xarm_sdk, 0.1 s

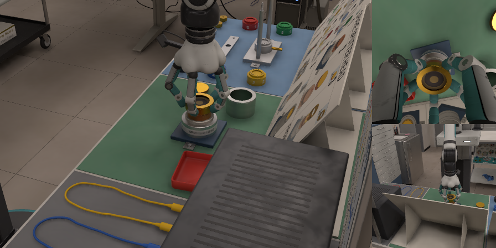R 621 99 82, 0 0 -100, 95 32 0, 56, tips 0 -36 146, 34 -11 146, 21 29 146, -21 29 146, -34 -11 146. Base. Camera 902 -790 664, -27 78 -57, 95 33 -1
arm.set_servo_cartesian([621.4, 98.9, 81.7, -179.9, 0.1, 108.6])
arm.set_gripper_position(301)
arm.move_thumb(0.0, -35.8, 145.8)
arm.move_index(34.2, -10.9, 146.2)
arm.move_middle(21.0, 29.4, 145.7)
arm.move_ring(-21.3, 29.1, 146.0)
arm.move_little(-34.0, -11.0, 146.3)
base.move(0.0, 0.0, 0.0)

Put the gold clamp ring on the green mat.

arm.set_servo_cartesian([621.0, 99.4, 84.6, -179.8, 0.1, 135.1])
arm.set_gripper_position(222)
arm.move_thumb(0.0, -21.9, 140.4)
arm.move_index(11.2, -3.8, 136.4)
arm.move_middle(8.2, 11.5, 136.8)
arm.move_ring(-7.3, 11.1, 137.0)
arm.move_little(-11.1, -4.1, 136.4)
